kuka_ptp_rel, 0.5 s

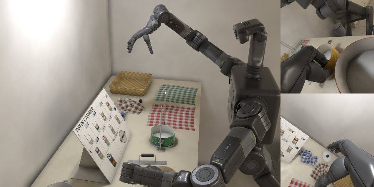R joints 113 44 -71 84 -102 97 -142, 538 -252 456, 0 0 -100, 100 0 0, 96, tips 15 -12 123, 21 106 124, 4 106 125, -13 107 122, -28 104 102. L joints 62 61 -78 85 127 -86 -111, 359 283 41, -9 -23 -97, 56 79 -24, 0, tips 17 -39 123, 21 -54 126, 5 -50 123, -12 -48 122, -27 -54 109. Torso joints 300. Base. Camera 243 1237 954, 18 -88 -44, -98 -20 0

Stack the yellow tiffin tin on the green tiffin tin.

R: PTP_REL {A1 0.01, A2 0.03, A3 0.01, A4 0.06, A5 0.01, A6 0.01, A7 0.02}
L: PTP_REL {A1 1.43, A2 1.29, A3 1.07, A4 2.11, A5 0.63, A6 -1.29, A7 2.25}
L: SET_little({little_x -0.2, little_y -1.4, little_z 0.3})
